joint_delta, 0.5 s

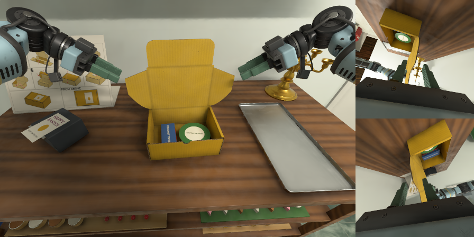R joints 122 53 -74 70 -50 75 -55, 637 -280 221, 22 78 -59, -95 30 4, 40. L joints 131 25 -92 47 -34 78 -69, 676 110 221, -2 -81 -58, 100 1 -4, 40. Torso joints 340. Base. Head -8 41. Camera 219 -12 429, 74 -11 -66, -14 -99 0

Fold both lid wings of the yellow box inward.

R475483496528481444511492 L478474504505491470490492 B500500500
